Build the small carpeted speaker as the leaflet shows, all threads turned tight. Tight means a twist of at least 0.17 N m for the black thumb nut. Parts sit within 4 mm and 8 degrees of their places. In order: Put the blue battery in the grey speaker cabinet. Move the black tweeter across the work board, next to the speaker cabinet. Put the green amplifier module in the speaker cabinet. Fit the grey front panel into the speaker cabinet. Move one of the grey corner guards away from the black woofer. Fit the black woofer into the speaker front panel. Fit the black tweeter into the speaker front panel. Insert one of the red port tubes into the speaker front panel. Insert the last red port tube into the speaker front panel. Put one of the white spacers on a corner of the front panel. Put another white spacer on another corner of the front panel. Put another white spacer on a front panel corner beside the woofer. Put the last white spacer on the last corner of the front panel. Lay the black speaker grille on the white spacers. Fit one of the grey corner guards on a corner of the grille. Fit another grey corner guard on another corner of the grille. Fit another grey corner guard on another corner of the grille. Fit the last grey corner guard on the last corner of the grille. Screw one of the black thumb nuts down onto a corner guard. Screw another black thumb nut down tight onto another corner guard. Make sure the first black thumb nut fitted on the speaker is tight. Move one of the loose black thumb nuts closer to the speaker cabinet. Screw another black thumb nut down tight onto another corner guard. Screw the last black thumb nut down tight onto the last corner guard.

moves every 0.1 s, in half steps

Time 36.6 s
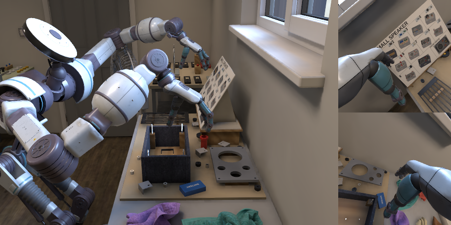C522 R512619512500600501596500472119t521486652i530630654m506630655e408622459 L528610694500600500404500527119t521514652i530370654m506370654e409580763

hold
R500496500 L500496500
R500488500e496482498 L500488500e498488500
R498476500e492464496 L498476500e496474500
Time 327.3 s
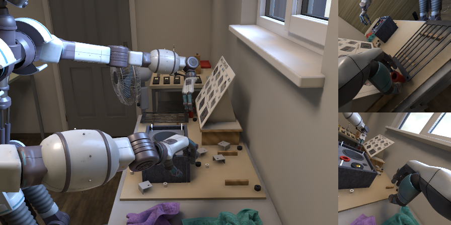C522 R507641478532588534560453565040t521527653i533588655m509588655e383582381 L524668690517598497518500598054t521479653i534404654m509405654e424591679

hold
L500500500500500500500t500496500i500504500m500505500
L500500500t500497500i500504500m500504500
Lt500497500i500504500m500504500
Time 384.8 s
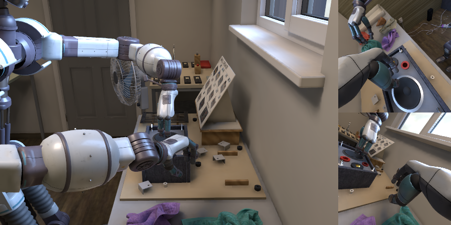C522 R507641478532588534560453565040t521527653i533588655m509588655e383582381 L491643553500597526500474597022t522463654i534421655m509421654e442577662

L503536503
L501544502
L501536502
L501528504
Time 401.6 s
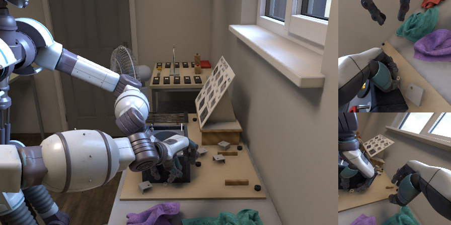C522 R507641478532588534560453565040t521527653i533588655m509588655e383582381 L489675513502599512402500518029t521467654i533417655m509418655e443620625

L501544504e493510504
L501536504
L500524502
hold
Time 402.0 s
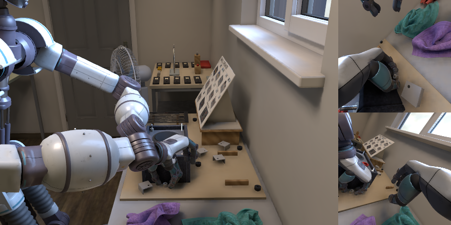C522 R507641478532588534560453565040t521527653i533588655m509588655e383582381 L490680513503599512402500518029t521467654i533418654m509418655e441621625

hold
hold
L500502500t500496500i500501500m500503500
L500498500t500493500i500504500m500506500
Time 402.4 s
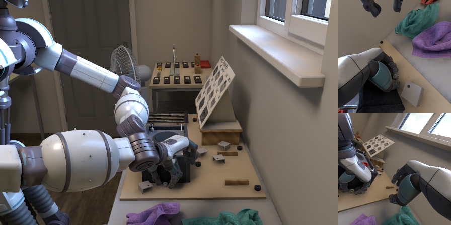C522 R507641478532588534560453565040t521527653i533588655m509588655e383582381 L490680513503599512402500518026t521465654i533418655m509419655e441622625

hold
Lt500494500i500505500m500506500
Lt500495500i500505500m500506500
L498500500500502500500t500495500i500505500m500506500
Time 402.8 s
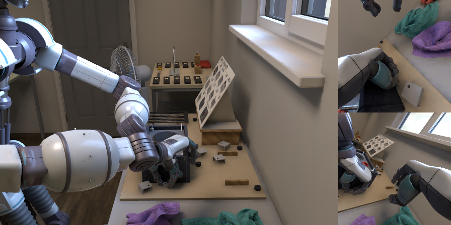C522 R507641478532588534560453565040t521527653i533588655m509588655e383582381 L490680513502599512402500518012t521458654i533424655m509427655e441621625

Lt500495500i500505500m500506500
Lt500495500i500505500m500506500
Lt500499500i500506500m500501500
L500500500t500497499i500501500m500503499
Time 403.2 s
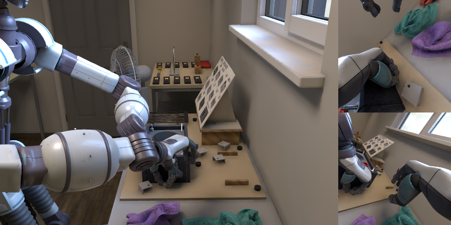C522 R507641478532588534560453565040t521527653i533588655m509588655e383582381 L490680513502599512402500519006t521456654i534429655m509430656e441621625

L500496498t501493498i500502499m500504498
L501472488t501489497i499502498m499506497
L499444477t501490497i499503498
L500414482t500490497i499505498e525462483
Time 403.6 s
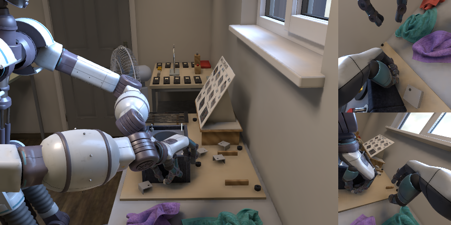C522 R507641478532588534560453565040t521527653i533588655m509588655e383582381 L489672510502599512402500519003t522453653i534427655m508433654e443620623

L501398494e529452493
L504386507i499507498m501501500e526448504
L507392522t502493498i499507498e521450514
L513392540t502492498m500501500e518446529
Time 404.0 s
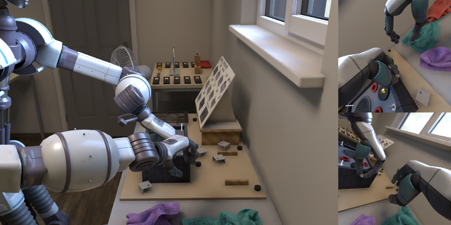C522 R507641478532588534560453565040t521527653i533588655m509588655e383582381 L491649513503599512402500519000t521451653i534429654m509435654e448609624

L515396555m500502499e512446542
L519406573e502450558
L523418588502498500500t502492497i498507498m500503499e492454572
L526436601e481460584
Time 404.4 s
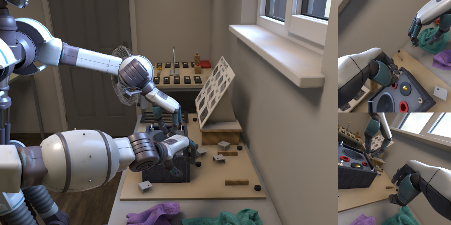C522 R507641478532588534560453565040t521527653i533588655m509588655e383582381 L495630529503599512402501519000t521450653i534429655m509435654e448599637

L526450610e471466594
L529470616e461474599
L528482618e453480600
L528496620e445486598
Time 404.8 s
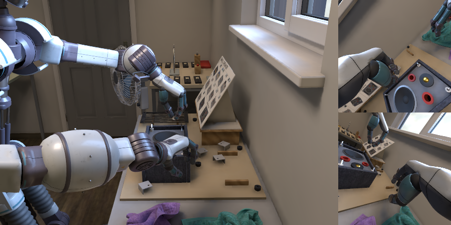C522 R507641478532588534560453565040t521527653i533588655m509588655e383582381 L500624553503599512402500519000t521451652i534429655m509435654e441593657

L528506620e439490594
L526524618e435496587
L526538612e435502579
L525554599e438506565
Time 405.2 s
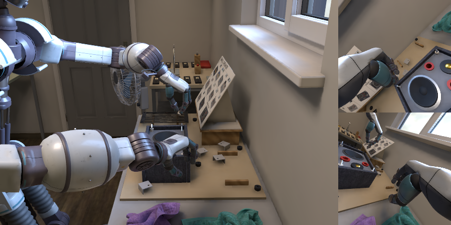C522 R507641478532588534560453565040t521527653i533588655m509588655e383582381 L506629578503599512402500519000t521451652i534429655m509436654e427592675

L520568583
L512566552i498508497m500501499
L505554522
L501534504
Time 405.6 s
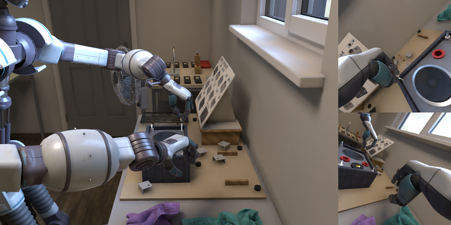C522 R507641478532588534560453565040t521527653i533588655m509588655e383582381 L508642587502599512402500519000t521451652i534429654m509435654e419595682

L500516500t503495499i499505498m500499500
hold
Li498506498
Lm500501500
